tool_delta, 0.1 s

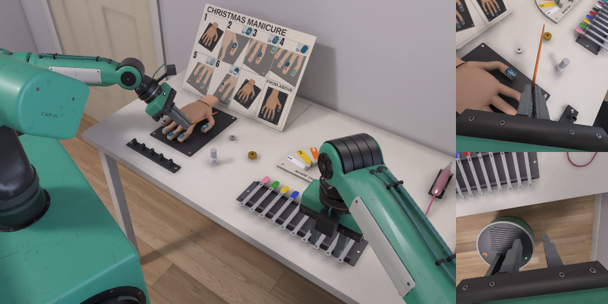R 180 609 432, 0 100 1, 81 0 -59, 36. L -123 711 920, 67 74 -9, -13 -1 -99, 4. Base. Camera 793, 0 67 75, 100 0 0

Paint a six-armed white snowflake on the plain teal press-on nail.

R500500500 L500500501500500500499 B500500500
